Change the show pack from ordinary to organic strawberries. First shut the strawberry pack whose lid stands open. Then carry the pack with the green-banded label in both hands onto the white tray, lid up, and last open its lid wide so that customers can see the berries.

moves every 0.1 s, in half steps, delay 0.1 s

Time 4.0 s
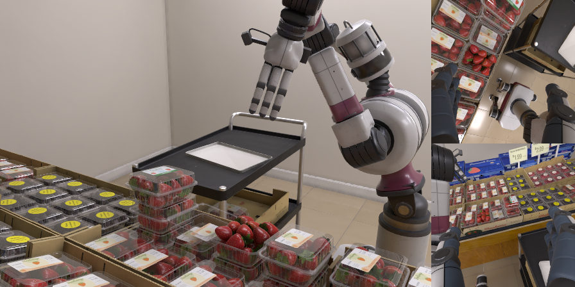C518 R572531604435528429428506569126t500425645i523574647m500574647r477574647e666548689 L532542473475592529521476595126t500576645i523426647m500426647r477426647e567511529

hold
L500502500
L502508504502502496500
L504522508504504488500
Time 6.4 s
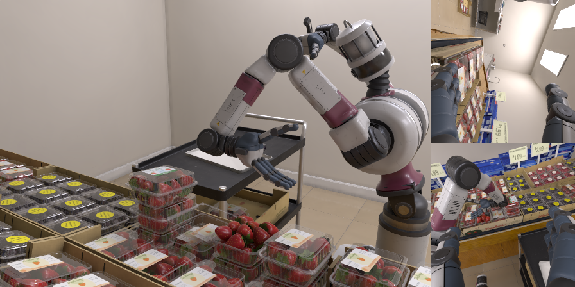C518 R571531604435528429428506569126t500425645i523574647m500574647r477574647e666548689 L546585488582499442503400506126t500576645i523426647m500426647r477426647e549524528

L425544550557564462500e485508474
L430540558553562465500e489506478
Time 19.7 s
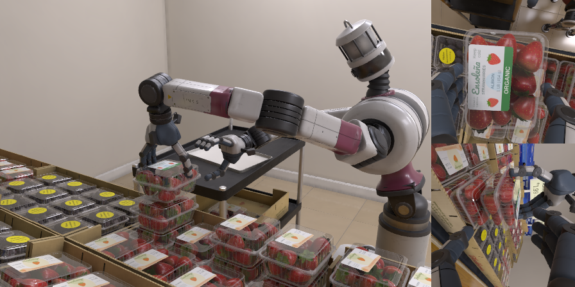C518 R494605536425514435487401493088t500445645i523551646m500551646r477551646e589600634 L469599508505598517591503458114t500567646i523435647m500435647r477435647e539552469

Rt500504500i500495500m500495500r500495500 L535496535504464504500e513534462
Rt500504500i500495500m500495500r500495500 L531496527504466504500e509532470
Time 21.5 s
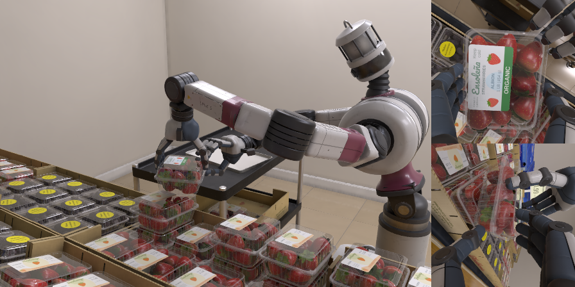C518 R494605536425515435487401493044t500464645i523526647m500526647r477526647e589600634 L477599517495598520599507491114t500567646i523435647m500435647r477435647e542561459

Rt500506500i500495500m500495500r500495500
Rt500506500i500495500m500500499r500495500
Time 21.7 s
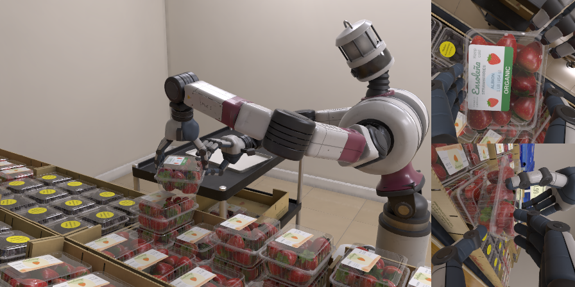C518 R494605536425515435487401493039t500467645i523523647m500524647r477523647e589600634 L477599517495598520599507491114t500567646i523435647m500435647r477435647e542561459

Rt500506500i500495500m500501500r500495500
Rt500500499i500495500r500495500
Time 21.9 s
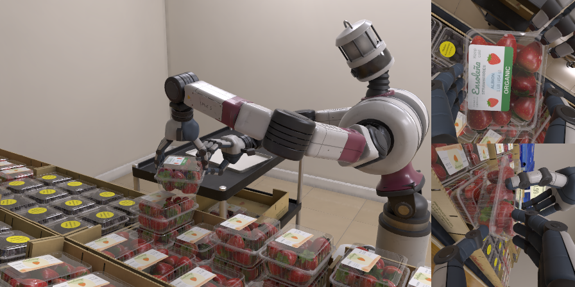C518 R494605536425515435487401493036t500469645i523520647m500523647r477520647e589600634 L477599517495598519599507491114t500567646i523435647m500435647r477435647e542561459

Ri500495500r500500499
Ri500495500r500500499
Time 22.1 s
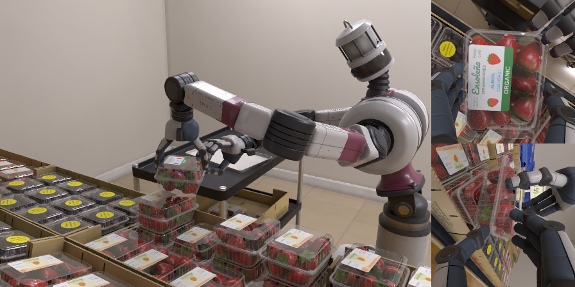C518 R494605536425515435487401493036t500471645i523518647m500524647r477520647e589600634 L477599517495598519599507491114t500567646i523435647m500435647r477435647e542561459

Ri500495500
Ri500495500
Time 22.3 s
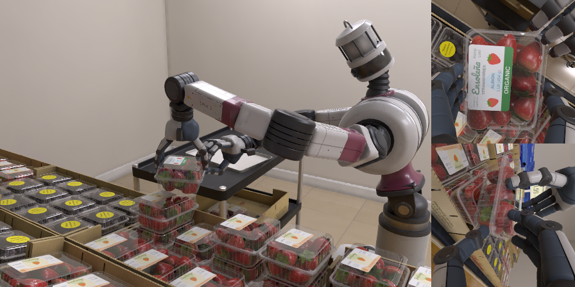C518 R494605536425515435487401493037t500470645i523515647m500524647r477519646e589600634 L477599517495598519599507491114t500567646i523435647m500435647r477435647e542561459

Ri500495500
Ri500495500
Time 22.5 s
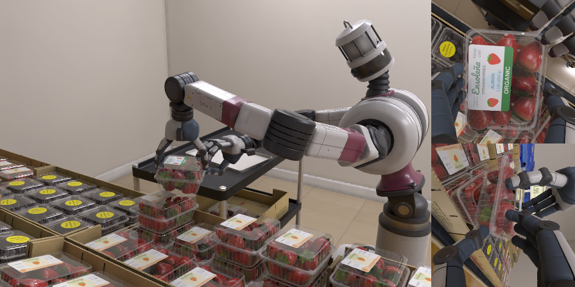C518 R494605536425515435487401493037t500470644i523512647m500524647r477519646e589600634 L477599517495598519599507491114t500567646i523435647m500435647r477435647e542561459

R506498518i500495500 L506496516502498500500
R513498542500498500500i500495500 L515496540502496500500e492508506
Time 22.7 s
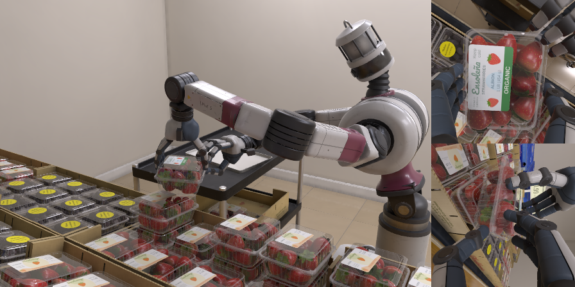C518 R494605536425515435487401493037t500470644i523509647m500524647r477519646e589600634 L477599517495598519599507491114t500567646i523435647m500435647r477435647e542561459

R520496569502496500500t500503500i500499499m500498499r500499500 L524494567502496500500e480510519
R524496587502494498500t500505499i500499499m500496499r500498500 L530496583502496498500e477506527
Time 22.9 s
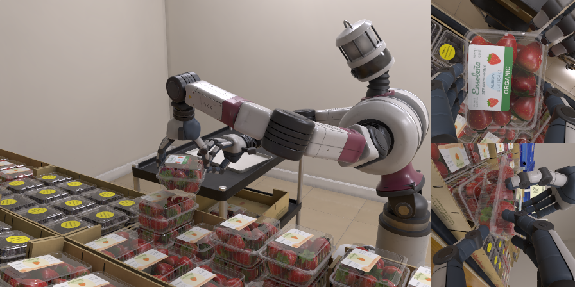C518 R495605540425515435487401493037t500470644i523507647m500524647r477519646e591600638 L478599521495598520599507492114t500567646i523435647m500435647r477435647e541561460

R529494595502494498500 L534494591504494498500e479492533
R531494599502494498500r500498500 L535494595504494498500
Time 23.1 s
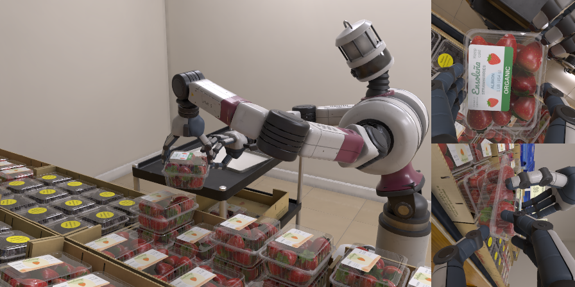C518 R497605549427515434487401492035t500471644i523506646m500524646r477519646e593596647 L481599529495598520600507494114t500567646i523435647m500435647r477435647e539562463

R531494599504494498500t500504500m500496500 L535494595504494498500
R529496599504492498500 L534496593504494498500
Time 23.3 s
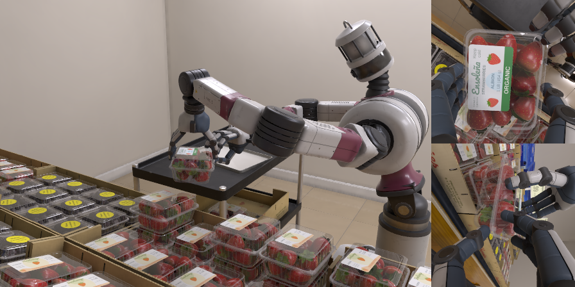C518 R501604560428516433486401491034t500471644i523506646m500523646r477518646e598592656 L485599540495598521600506496114t500567646i523435647m500435647r477435647e537560467

R529496597502492498500m500496499r500498499 L534496591504494500500
R529498597502494498500t500505499i500499500r500497499 L534498593504494500500e483480548
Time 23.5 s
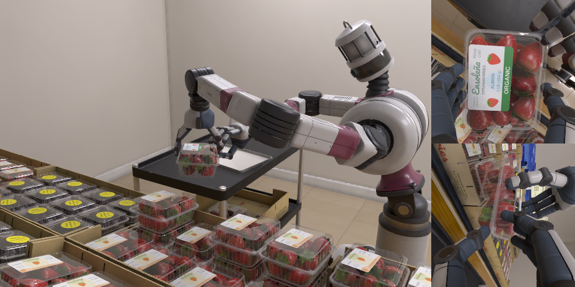C518 R504604570430518431486402489034t500472645i523506646m500523647r477518646e603584664 L488599550495597522600505499114t500567646i523435647m500435647r477435647e535557472

R529500597502494498500m500496499 L534500593504496498500m500516502r500513502
R529504597504494498500e549440535 L532504593504496498500
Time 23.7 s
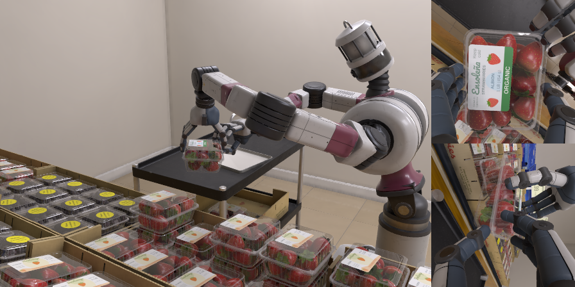C518 R507604581431518430486402488033t500472645i523506646m500522647r477518646e608577670 L492599560494597523600505501114t500567646i523435647m500435647r477435647e533554477

R527506597504494498500 L532506593504494498500
R529510595502492498500 L534510593504494500500
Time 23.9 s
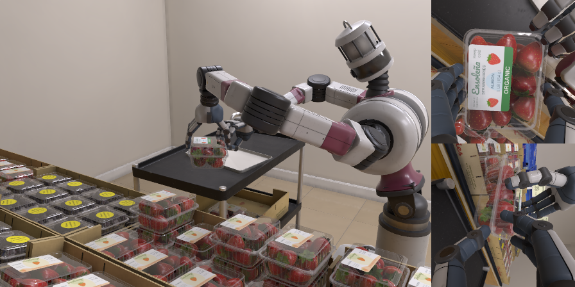C518 R510604591433520429485402487033t500472645i523505646m500522647r477518646e614571674 L495600570495597524600504503114t500567646i523435647m500435647r477434647e532552484

R527516595502492498500 L534516591504496500500e486488564
R527520595504494498500 L532520591504496498500e488496568
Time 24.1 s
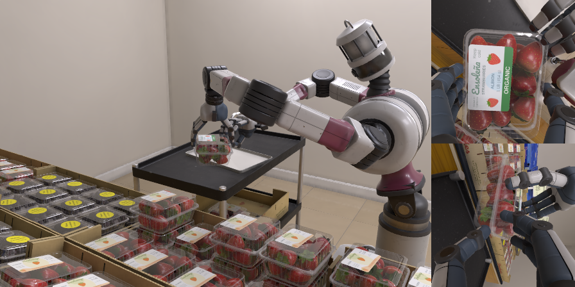C518 R513605601435521427485402486033t500472645i523505646m500522647r477518646e618567677 L499601580495597524600504506114t500567646i523435647m500435647r477434647e530549491

R526520593504494498500e530476515 L532520591504494498500e492494570
R528518593502494498500 L534518589504494500500e500484574
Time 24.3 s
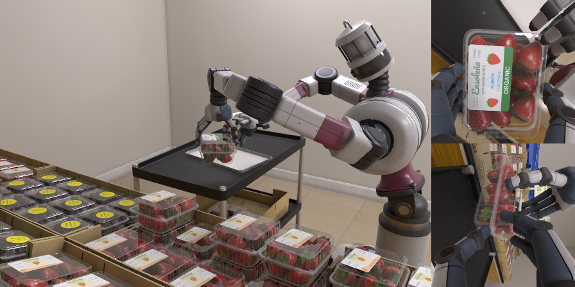C518 R516608612436522426485402484033t500472645i523505646m500522647r477518646e622565680 L502604590495597525600503507114t500567646i523435647m500435647r477434647e529549499

R528518593502494498500 L534518589504494500500
R526522593502494498500e516488506 L532520591504494498500
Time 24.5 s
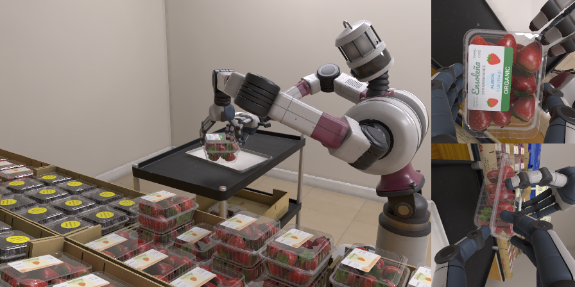C518 R519610622438523425485403483033t500472645i523505646m500522647r477518646e626563681 L506606599495596526599503510114t500567646i523435647m500435647r477434647e529547507

R525522595504494498500 L532522591504494498500
R524522593504494498500e504496502 L532522589504496500500
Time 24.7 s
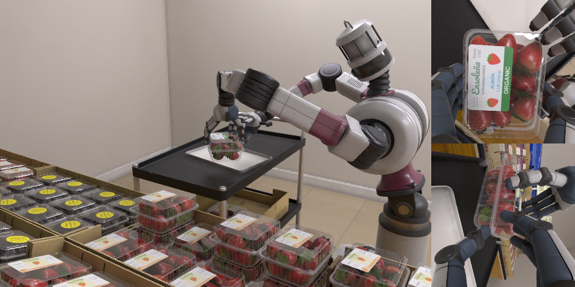C518 R522612632440524424485403482033t500472645i523505646m500522647r477518646e628562682 L509608609495596527599502512114t500567646i523435647m500435647r477434647e529546516

R526520593502494500500e502502502 L534518589504496500500
R526520593502494500500e500512504 L532520591504494500500
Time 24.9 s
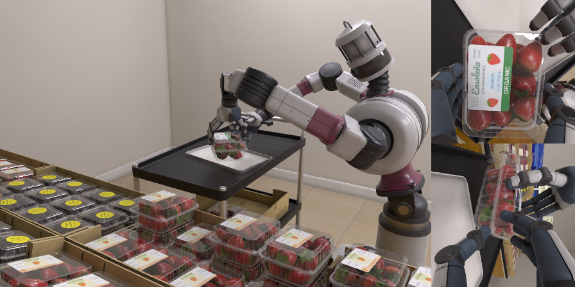C518 R525614642442525423484403480033t500472645i523505646m500522647r477518646e629561683 L513611619495596527599501514114t500567646i523435647m500435647r477434647e530546525

R524522593504494498500e494516502 L532522589504494500500
R526524591504494498500e490524502 L532524589504496500500
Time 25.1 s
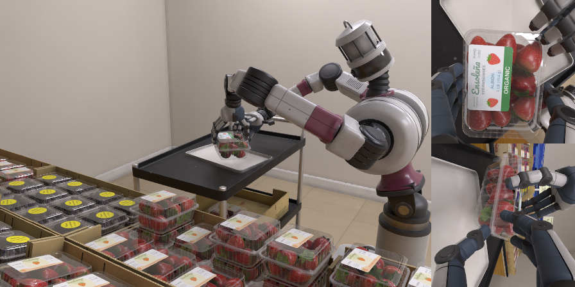C518 R528616652443525422485403480033t500472645i523505646m500522647r477518646e629563683 L516614629495596528599501516114t500567646i523435647m500435647r477434647e531548534

R522528571502494498500 L526526571504496500500t500475502m500517503
R513532548 L517530548
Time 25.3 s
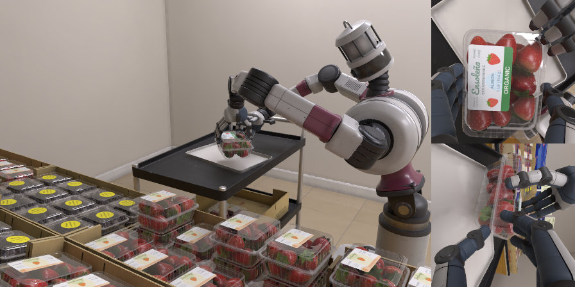C518 R531619662445527421485404478033t500472645i523505646m500522647r477517646e628565684 L520617638494596529598500518114t500567646i523435647m500435647r477434647e534550543

R505534522 L509532522
R500534506 L502530506502500500500
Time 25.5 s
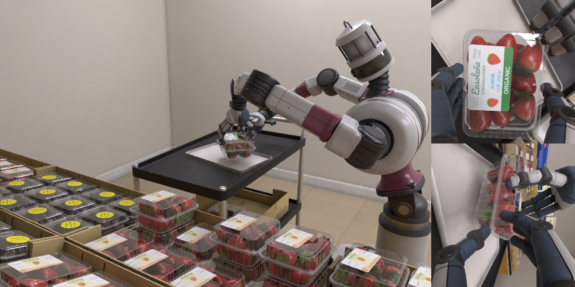C518 R533622668446527420484404478033t500472645i523505646m500522647r477517646e627569684 L522620644494595530598500519114t500567646i523435647m500435647r477434647e535552549

R498528500t500504499r500499500 L502524500
R498520498i500499500 L502516500
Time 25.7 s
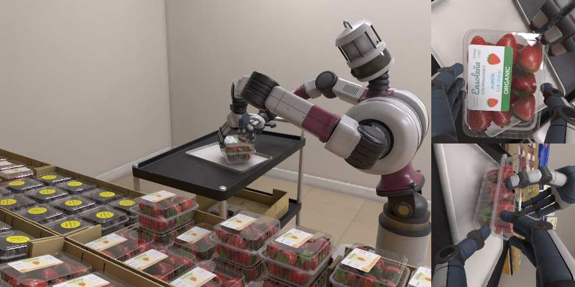C518 R533626669447527420484404477032t500472644i523505646m500522647r477516646e626571684 L522624645494595530598500520114t500567645i523435647m500435647r477434647e535553550

R500512498m500496499 L502508500
Rt500504499
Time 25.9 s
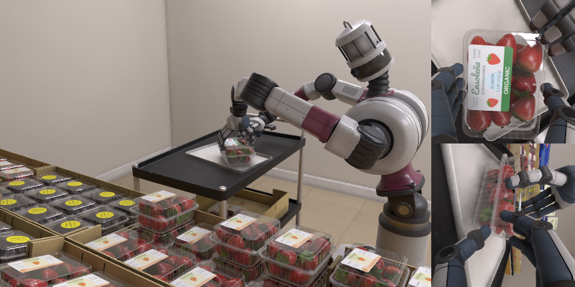C518 R533628669447527420484404477032t500472644i523505646m500523647r477516646e626573684 L522626645494595530598500520114t500567645i523435647m500435647r477434647e535554550

Rm500495499
hold
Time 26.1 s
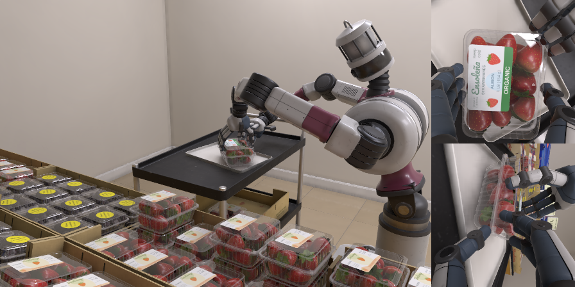C518 R533629669446527420485404477033t500473644i523504646m500523647r477516646e626573684 L522627645494595530598500520114t500567645i523435647m500435647r477434647e535554550

Rm500495499 Lt500474503i500516502r500514502
R502492504500504498500t500502500m500498500 Lt500471503i500517503m500519503r500515503
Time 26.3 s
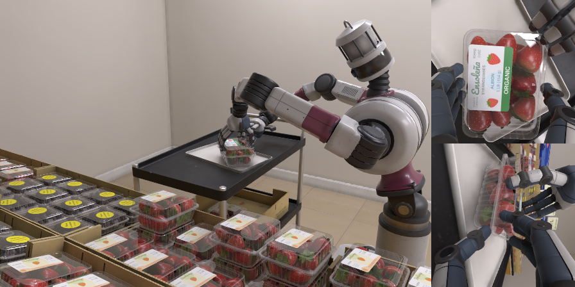C518 R533629669446527420484404477032t500473644i523504646m500523647r477516646e626573684 L522627645493595530598500520114t500567645i523435647m500435647r477434647e535554550

R506480512498512496500t500499500m500501500
R510472512494522494500t500498500i500502500m500502500r500502500
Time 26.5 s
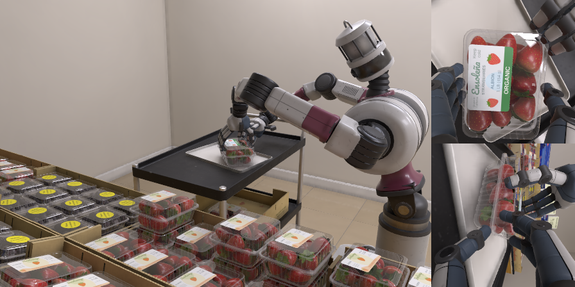C518 R533628669445528421483404478032t500472644i523504646m500522647r477516646e626573684 L522627645494595530598500520114t500567645i523435647m500435647r477434646e535554550

R510472506492528494500t500497500i500504500m500504500r500504500
R510476500492530492500t500491501i500516501m500509500r500513501
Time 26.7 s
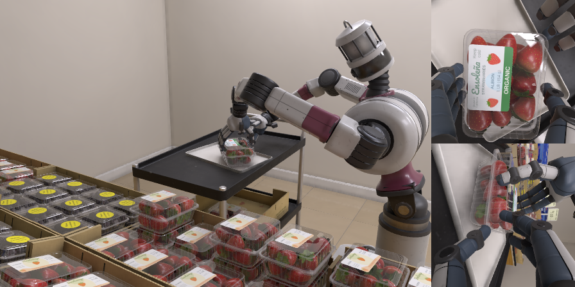C518 R534625671439527426479404482035t500471644i523505646m500524647r477516646e630568686 L522626645494595530598500519114t500567645i523435647m500435647r477435647e535554550

R508476496492530490500t500482500i500532501m500516500r500521501e556462515
R506476494492532490500t500473499i500538501m500523500r500525501e554466513
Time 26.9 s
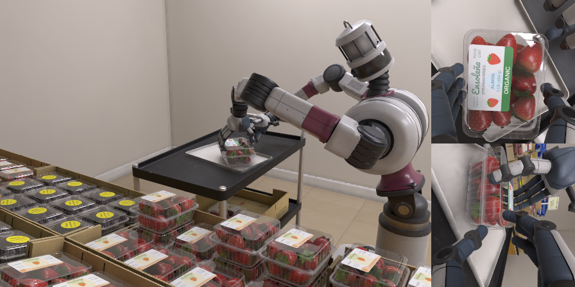C518 R535623671431527432475404488044t500466645i523512646m500528647r477522646e636564687 L522626645494595530598500519114t500567645i523436647m500435647r477435647e535554550

R504478494492532490500t500474499i500532501m500526499r500530500
R500482492492530492500t500472499i500534499m500528499r500530499
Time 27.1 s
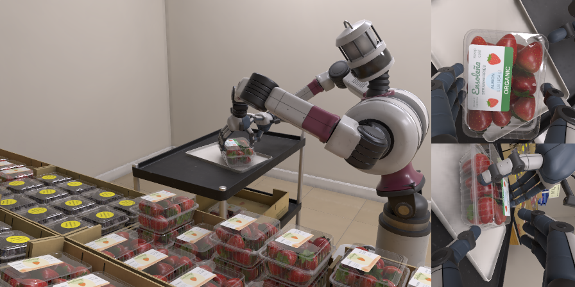C518 R535620670424527440470405494072t500452645i523536648m500542647r477538647e642560689 L522626645494595530598500519114t500567645i523436647m500435647r477435647e535554550

R496486490492530492500t500479501i500532499m500527500r500530500
R496492492492532490500t500485500i500521499m500517500r500518500
